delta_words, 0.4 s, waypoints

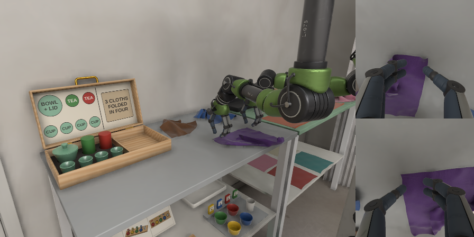R 367 394 1084, 1 100 -2, 58 -2 -81, 34, tips 0 -26 146, 12 25 146, -12 25 147. L 184 393 951, 1 100 -2, -62 2 79, 33, tips 0 25 146, 12 -24 147, -12 -25 147. Base. Camera 1290, 0 32 95, 100 1 0

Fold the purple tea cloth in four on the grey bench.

R right 1 down 28 away 2 tipaway 0 close 1t500500500i500501500m500500500 L left 2 down 28 away 2 tipright 1 close 1t500500499i500499499m500500499 B500500500
